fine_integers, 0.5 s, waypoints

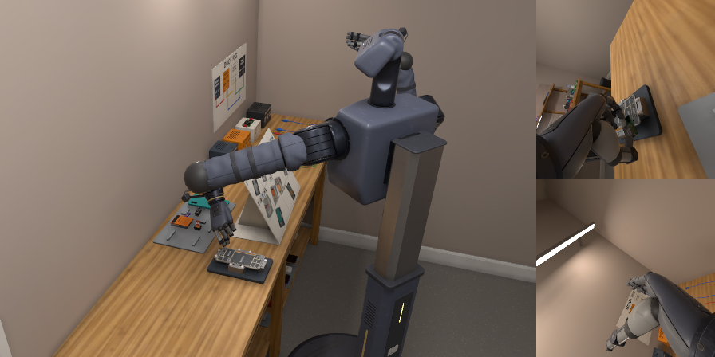R 527 -295 632, 63 77 11, 77 -64 5, 96, tips 15 -12 123, 21 106 124, 4 106 125, -13 107 122, -28 104 102. L 321 360 64, -23 -33 -92, 85 -53 -3, 21, tips 17 -22 107, 17 -71 108, 6 -44 65, -10 -42 59, -22 -41 53. Base. Camera -920 1058 1135, 71 -49 -50, -55 -83 4
52710,-29484,63240,-15794,-7980,-18063,9600,1494,-1206,12306,2112,10565,12424,395,10632,12533,-1255,10668,12163,-2813,10436,10223,32056,35989,6387,25433,14257,-5466,2093,1716,-2157,10688,1672,-7087,10781,643,-4413,6544,-977,-4163,5857,-2177,-4070,5296,0,0,0

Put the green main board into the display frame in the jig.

52760,-29493,63288,-15797,-7973,-18055,9600,1492,-1201,12307,2112,10562,12425,393,10631,12533,-1256,10666,12164,-2813,10435,10223,28171,36640,5387,27054,10073,-7515,1738,1616,-2356,10594,1688,-6783,10682,643,-4414,6647,-1006,-4166,5829,-2074,-4066,5301,89,0,1
